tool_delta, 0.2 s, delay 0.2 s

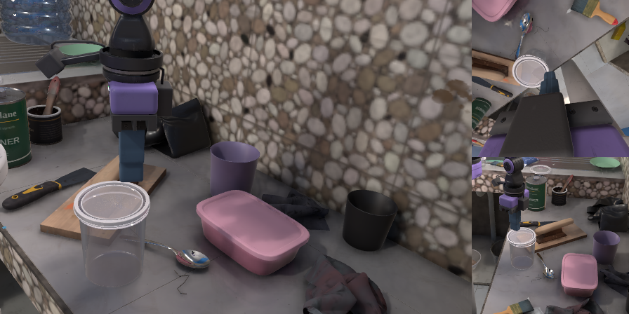R -105 264 495, 0 100 0, 28 0 -96, 0. Camera 474, 4 42 91, 99 -11 0

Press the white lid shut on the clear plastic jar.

R463511529500500528501
